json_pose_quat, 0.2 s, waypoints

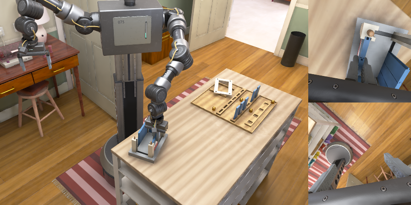R 344 -506 445, 0 0 -100, 0 -100 0, 110. L 592 45 99, 0 0 -100, -57 -82 0, 8. Base. Camera 1608 -226 1141, -77 19 -61, 22 98 3
{"right": {"position": [0.344, -0.506, 0.445], "rotation": [0.000, -1.000, 0.000, 0.000], "gripper": 0.110}, "left": {"position": [0.592, 0.045, 0.099], "rotation": [0.001, -0.954, 0.299, 0.000], "gripper": 0.008}, "base": [0.000, 0.000, 0.000]}

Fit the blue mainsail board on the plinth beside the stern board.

{"left": {"position": [0.592, 0.044, 0.095], "gripper": 0.000}}
